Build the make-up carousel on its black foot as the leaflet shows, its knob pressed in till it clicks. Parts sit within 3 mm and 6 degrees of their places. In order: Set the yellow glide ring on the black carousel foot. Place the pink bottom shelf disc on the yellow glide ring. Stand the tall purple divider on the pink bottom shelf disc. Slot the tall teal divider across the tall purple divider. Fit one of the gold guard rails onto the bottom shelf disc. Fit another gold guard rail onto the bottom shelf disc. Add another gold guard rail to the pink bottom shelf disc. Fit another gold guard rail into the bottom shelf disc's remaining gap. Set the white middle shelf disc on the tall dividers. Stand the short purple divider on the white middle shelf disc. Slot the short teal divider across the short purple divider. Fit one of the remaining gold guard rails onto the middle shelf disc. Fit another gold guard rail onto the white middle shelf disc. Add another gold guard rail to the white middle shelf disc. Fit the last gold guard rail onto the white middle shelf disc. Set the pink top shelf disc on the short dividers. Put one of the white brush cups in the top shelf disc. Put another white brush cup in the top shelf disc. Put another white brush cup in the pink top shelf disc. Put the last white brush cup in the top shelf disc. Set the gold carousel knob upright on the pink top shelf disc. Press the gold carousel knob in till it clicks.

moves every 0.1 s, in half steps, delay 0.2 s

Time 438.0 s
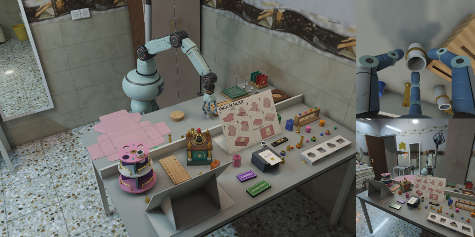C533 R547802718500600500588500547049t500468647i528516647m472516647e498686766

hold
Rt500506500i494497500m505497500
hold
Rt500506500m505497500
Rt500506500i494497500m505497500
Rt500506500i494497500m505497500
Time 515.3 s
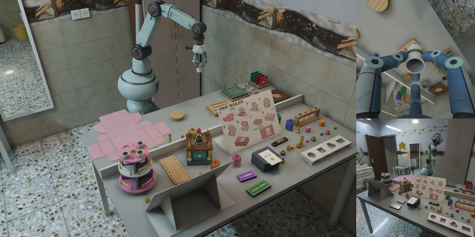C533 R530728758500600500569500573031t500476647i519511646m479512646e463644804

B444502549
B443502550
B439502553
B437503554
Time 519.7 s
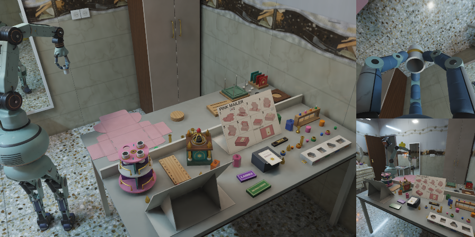C533 R291728770500600500418500557031t500476647i520511647m479512646e255644695

hold
hold
hold
hold
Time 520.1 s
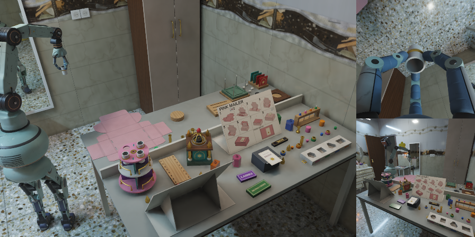C533 R290728768500600500417500556031t500476647i520511647m479512646e255644692

hold
hold
B499499500
B495497499
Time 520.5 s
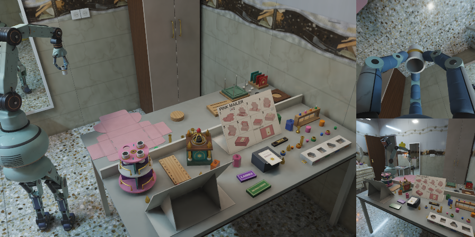C533 R290728768500600500417500556031t500476647i520511647m479512646e255644692

B490495498
Ri491493495m507495497 B484492496
B479489495
B474487494
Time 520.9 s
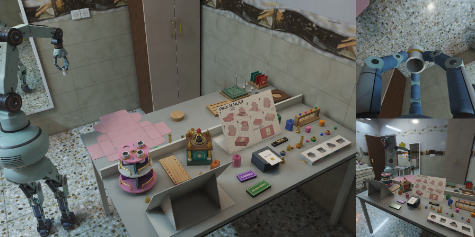C533 R292728766500600500417500556031t500476647i520511647m479512646e256644690

B469484493
B463481492
B460480491
B456478490
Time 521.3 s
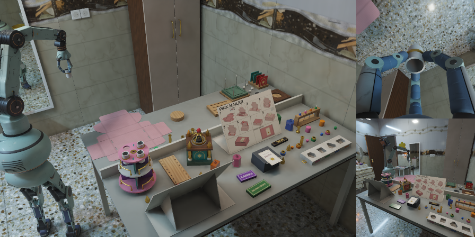C533 R302728753500600500418500558031t500476647i520511647m479512646e264644679

B452476489
B448474488
B445472487
B442471487
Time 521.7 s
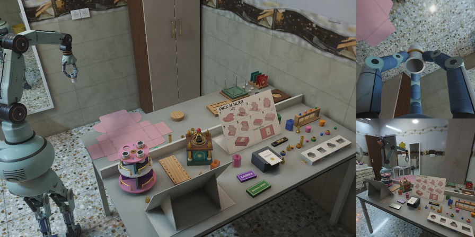C533 R318728732500600500420500560031t500476647i520511647m479512646e277644661

B440470486
B438469486
B437468486
B436468486
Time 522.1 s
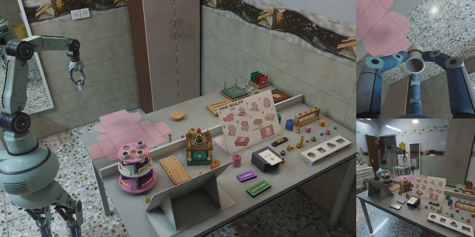C533 R337728705500600500423500563031t500476647i520511647m479512646e293644636

B436468485
B435468485
B436468485
B437468485
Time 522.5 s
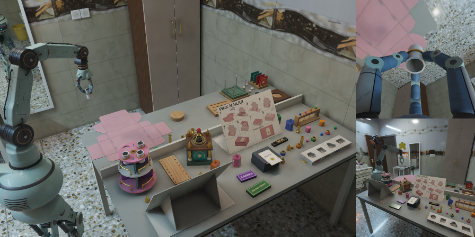C533 R357728674500600500426500567031t500476647i520511647m479512646e309644607

B438469486
B439469487
B441470487
B444472487
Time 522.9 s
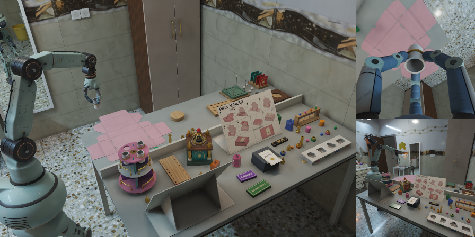C533 R375728643500600500429500570031t500476647i520511647m479512646e324644578

B447474487
B452476489
B456477490
B459479491
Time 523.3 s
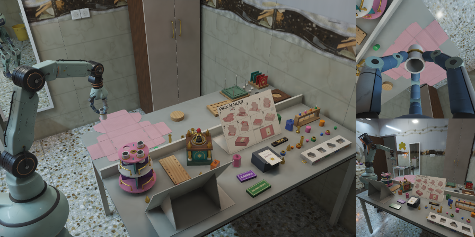C533 R390728614500600500431500573031t500476647i520511647m479512646e337644551

B463481492
B468484493
B474487494
B478489495
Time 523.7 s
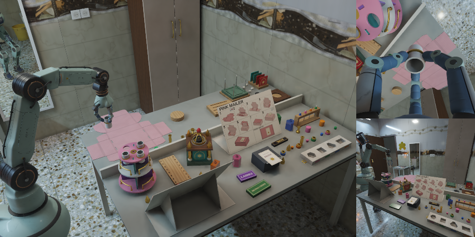C533 R400728594500600500433500575031t500476647i520511647m479512646e345644531

B484491496
B489494497
B494497498
hold
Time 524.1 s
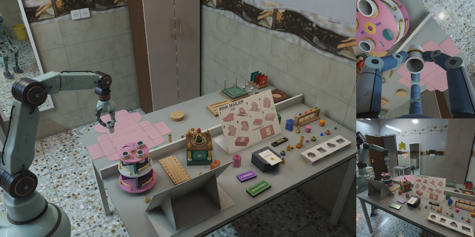C533 R404728584500600500435500576031t500476647i520511647m479512646e350644520

hold
hold
hold
hold
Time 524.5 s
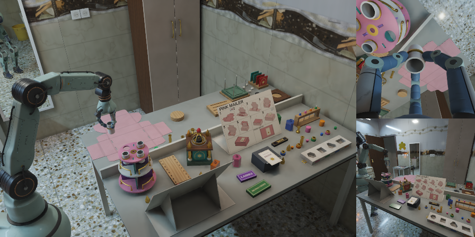C533 R405728583500600500435500576031t500476647i520511647m479512646e350644519

R517506491500502500500
R536512481500506500500
R550516475498508499500
R554518473498508499500
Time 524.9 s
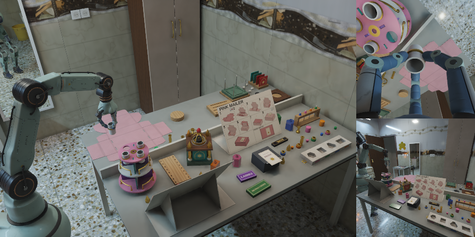C533 R407729581500600500436500577031t500476647i520511647m479512646e351644519

R551518474500508500500
R545516477500506500500
R536512481498506499500
R526508487
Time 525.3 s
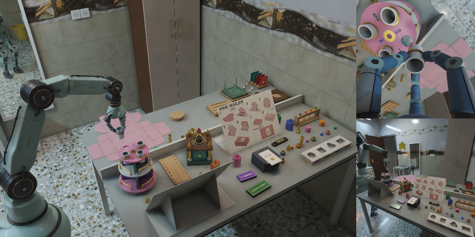C533 R419733576500600499440500580031t500476647i520511647m479512646e357647519

R516504493499502497500
Rt500510496i492493496
hold
hold
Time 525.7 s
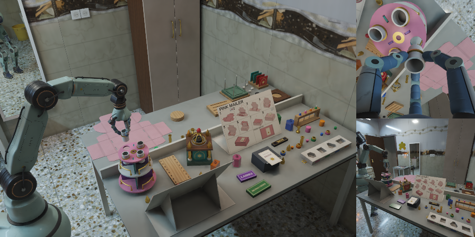C533 R424734573501600499442502582031t500476647i520511647m479512646e360648520

hold
R497518498499500502500
R495536497
R496542500
R497536501
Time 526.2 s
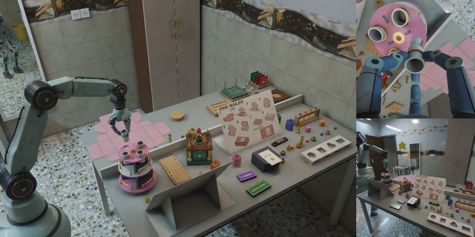C533 R423736573500600498443502582031t500476647i520511647m479512646e360648520

R500530500
R500520500
R500512500
hold
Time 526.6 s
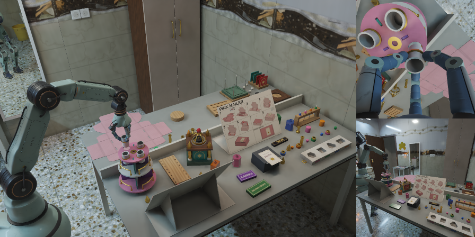C533 R423744573500600498442502582031t500476647i520511647m479512646e362650522

hold
hold
R501500498502500501500
R499502497
hold
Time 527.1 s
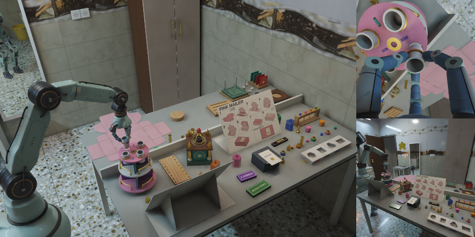C533 R423746573500600498442502582031t500476647i520511647m479512646e362650522

R500502500
hold
hold
hold
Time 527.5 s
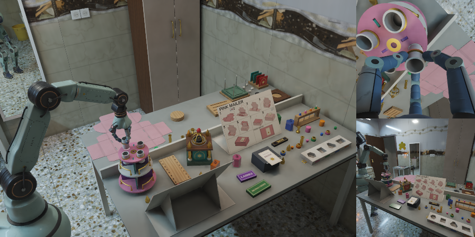C533 R423746573500600499442501582031t500476647i520511647m479512646e362650522

R500502500
R500504500
R500506500
R500508500
R500508500
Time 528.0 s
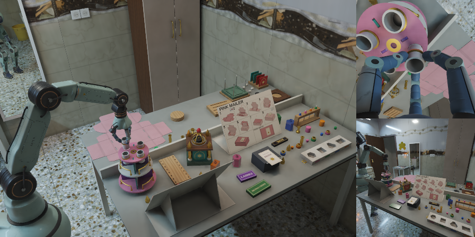C533 R423747573500600499442501582031t500476647i520511647m479512646e362650522

R500508500
R500510500i492494496
R500510500
R500510500
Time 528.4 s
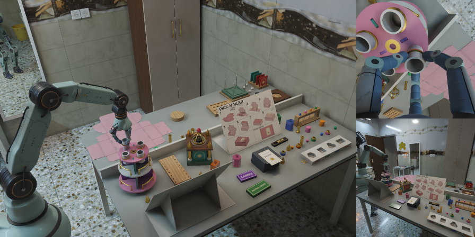C533 R423749573500600499442501582031t500477647i520511647m479512646e363650522

R500512500
R498512499
R498510499
R500510500
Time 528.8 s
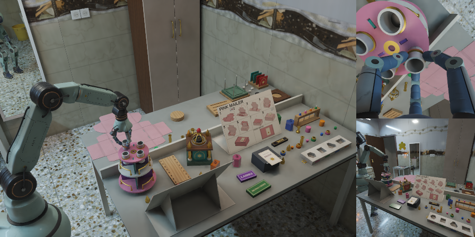C533 R423751573500600499442501582031t500477647i520511647m479512646e363651523

R500512500
R500512500
R500508500
R500506500
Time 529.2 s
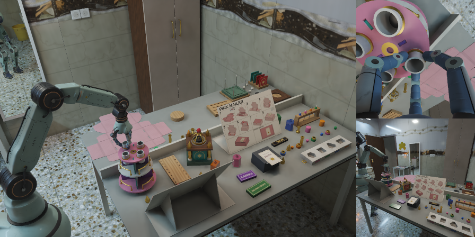C533 R423754573500600499442501582031t500477647i520511647m479512646e364652523

R500508500
R500508500
R500506500
R500504500
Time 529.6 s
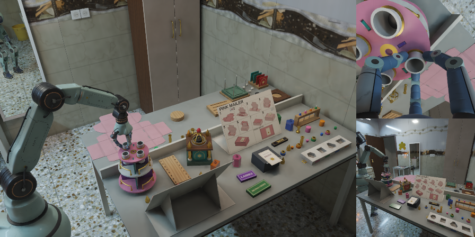C533 R423755573500600499442501582031t500477647i520511647m479512646e365652524

R500504500
hold
R500500500t500510496i490493496m509494497
Rt500511495i489493495m509493496
hold
Rm510493496
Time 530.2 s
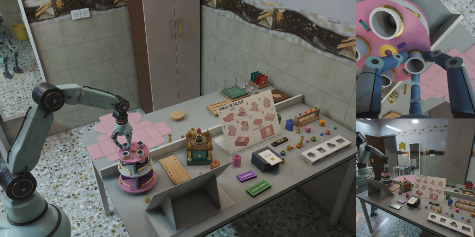C533 R423756573500600499442501582031t500477646i520511647m479512646e365652524

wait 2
Rt500509496i491493496m508494496
Rt500504499i496497499m504498499
Rt500499500i501500500m499500500
Rt500497500i502501500m498501500
Rt500496500i504502500m496502500
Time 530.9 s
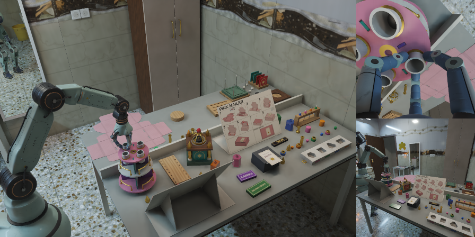C533 R423756573500600499442501582031t500477646i520512647m479512646e365652524

Rt500494500i506504500m495503500
Rt500496500i505503500m497502500
hold
hold
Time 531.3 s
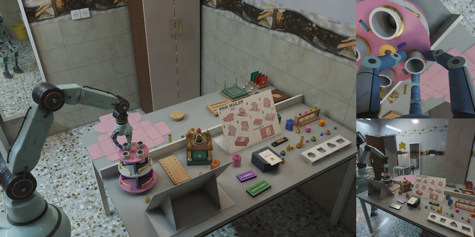C533 R423756573500600499442501582040t500472646i524514647m475514646e365652524

hold
R495476502
R485454503500496500500t500504500i496497499m504498500
R456446505502488501500t500503499i495497498m504498499
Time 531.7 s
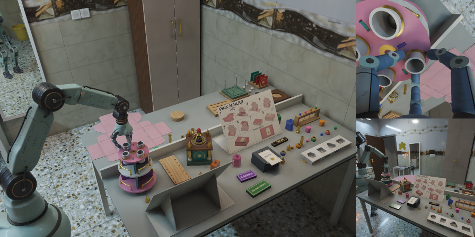C533 R423756573500600499442501582045t500470646i527516647m474515646e365652524

R424446508502482501500t500503500i497498500m503498500
R400460511500476500500t500503499i496498499m504498499
R386476512500470500500t500501501i500500501m500500501
R383494513499470502500t500503500i496498499m504498499
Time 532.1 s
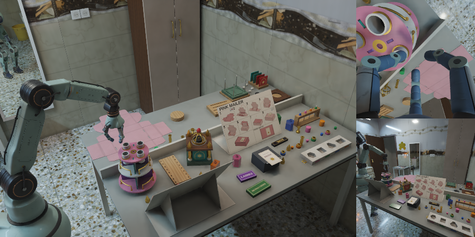C533 R410744574500600500434500575037t500473646i523513646m477513646e356647520

R382506514499470502500t500499501i501500501m499500501
R379512515501470503500
R383514513502470501500
R386514512500470500500i501501500m499501500
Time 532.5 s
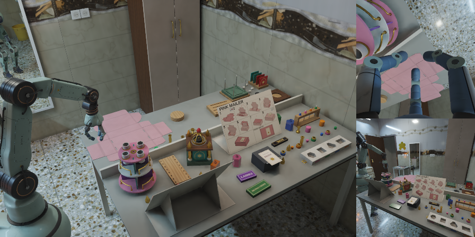C533 R384743577500600499419501558033t500475646i521512646m479512646e343640514

R389512514499472502500
R401512513501474503500
R412512510501478503500
R426510509501482503500
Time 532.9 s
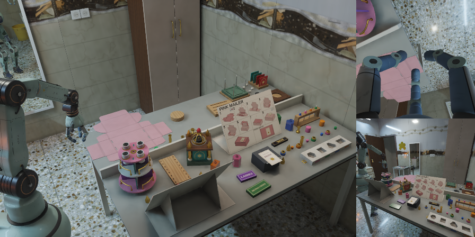C533 R359746579501600500408501539036t500474647i522513647m478513647e334638510

R436508508502484501500
R449504506502486501500
R461504504499490502500
R480502503
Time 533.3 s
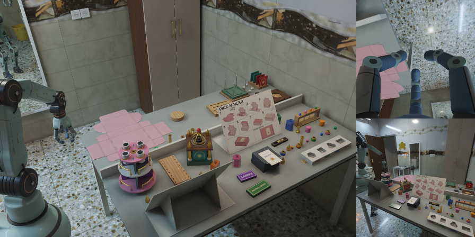C533 R343748581501600501403501526036t500474647i523513647m478513647e331637510

hold
hold
hold
hold
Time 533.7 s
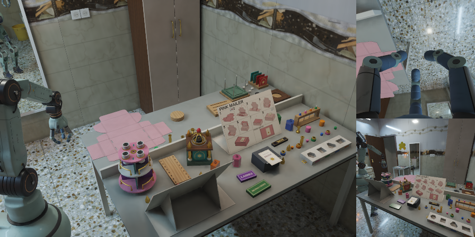C533 R340748581500600500403500523036t500474647i523513647m478513647e330638510

B498498498
B495495495
B492491492
B489488489
B485485485
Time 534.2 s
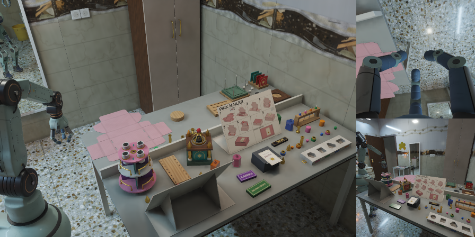C533 R341749580500600500403500524036t500474647i523513647m478513647e331638509

R500500500 B481481481
B479478479
B476476477
B474474474
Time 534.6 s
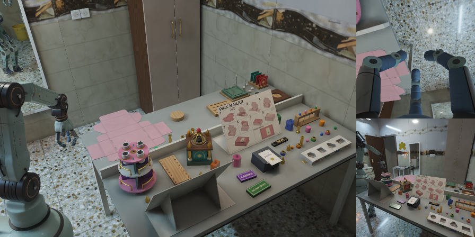C533 R351749573500600500404500528036t500474647i523513647m478513647e337638501

B472471472
B469469469
B467467467
B466466466
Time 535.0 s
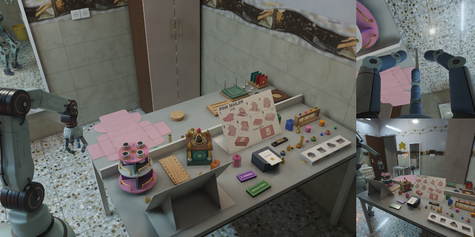C533 R367749557500600500407500536036t500474647i523513647m478513647e348638488

B464464465
B463463464
B463464464
B462463463
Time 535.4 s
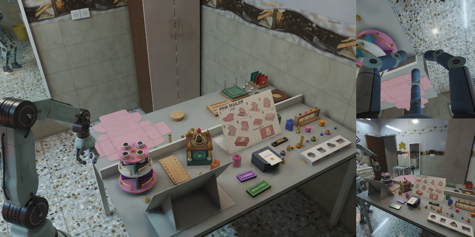C533 R387749535500600500411500545036t500474647i523513647m478513647e361638468

B462463463
B464464465
B465465466
B466466466
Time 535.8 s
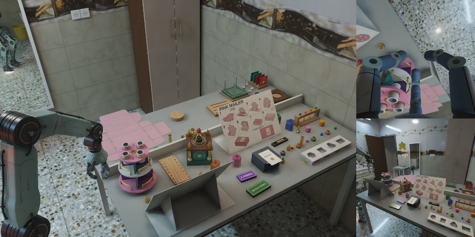C533 R406749509500600500416500555036t500474647i523513647m478513647e372638445

B467467467
B468468468
B470470470
B473472473
